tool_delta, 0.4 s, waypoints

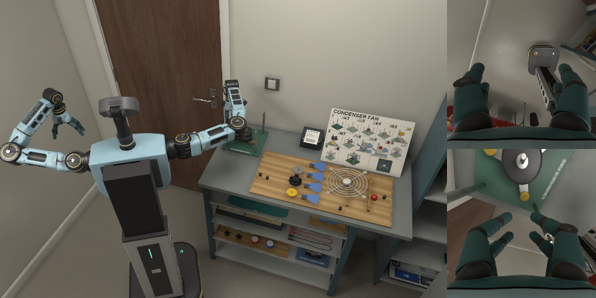R -9 1282 1610, -7 100 -3, 6 -3 -100, 27, tips 19 -22 131, 19 22 131, -19 22 131, -19 -22 131. L -818 1143 1361, 0 100 0, 98 0 18, 112, tips 19 66 131, 19 -66 131, -19 -66 131, -19 66 131. Base. Camera 1457, -2 69 73, 100 4 0

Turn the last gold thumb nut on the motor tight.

R504513503490474447501i500500500r500500500 L500500500r500500500 B500500500
